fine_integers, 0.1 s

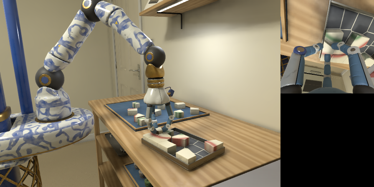R 391 -324 48, -1 -5 -100, -13 -99 5, 25, tips 0 -20 146, 18 10 146, -18 11 146. Base. Camera 64 -911 310, 40 89 -19, 91 -42 -4
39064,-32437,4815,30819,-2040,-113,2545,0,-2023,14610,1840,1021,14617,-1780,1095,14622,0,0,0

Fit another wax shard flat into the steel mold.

39049,-32434,4830,30818,-2038,-117,1104,0,-1848,14558,1691,972,14618,-1630,1046,14521,-4,19,1
